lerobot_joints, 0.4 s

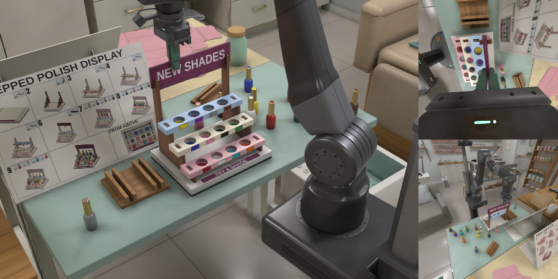R joints -11 31 74 0 75 107, 580 34 295, 0 0 -100, 99 -12 0, 5. Torso joints 539. Base. Camera -408 765 921, 62 -53 -58, -67 -74 -3
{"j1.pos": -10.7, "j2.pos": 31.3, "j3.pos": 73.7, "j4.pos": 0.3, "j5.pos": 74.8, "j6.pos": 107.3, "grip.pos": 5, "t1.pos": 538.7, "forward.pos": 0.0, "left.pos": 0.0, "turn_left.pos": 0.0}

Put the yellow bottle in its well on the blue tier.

{"j1.pos": -10.7, "j2.pos": 31.3, "j3.pos": 73.5, "j4.pos": 0.2, "j5.pos": 75.1, "j6.pos": 107.4, "grip.pos": 32, "t1.pos": 538.7, "forward.pos": -0.1, "left.pos": -0.1, "turn_left.pos": 0.0}
